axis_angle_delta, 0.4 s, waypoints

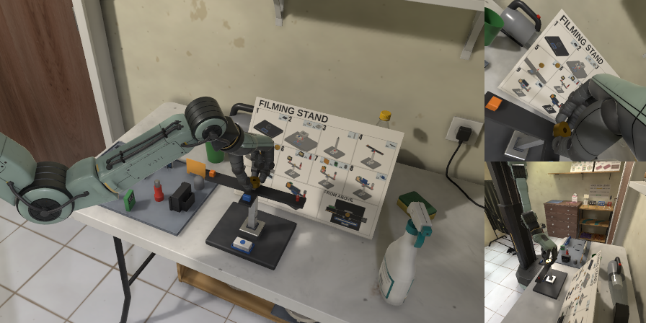R 597 -426 204, 1 -21 -98, 99 -13 4, 21, tips 19 33 148, 30 72 150, 8 73 150, -13 52 67. Camera -86 -783 862, 68 39 -62, 51 -86 2

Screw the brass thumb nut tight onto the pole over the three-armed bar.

position: 0.0 0.0 -0.1; rotation: -0.01 0.02 -1.00 13.9; gripper: 0.6; thumb: 0.2 1.7 -0.5; index: -0.1 -0.9 -0.3; middle: -0.1 -1.0 -0.4; ring: 0.0 0.0 0.0
